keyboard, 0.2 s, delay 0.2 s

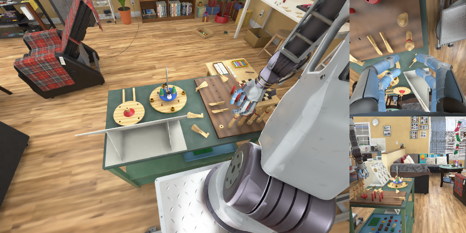R 294 511 406, -26 97 2, -3 1 -100, 34, tips 18 -25 147, 18 25 146, -18 25 146, -18 -25 146. Base. Camera 703, 0 82 57, 100 0 0

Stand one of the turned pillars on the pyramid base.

> d1 x1
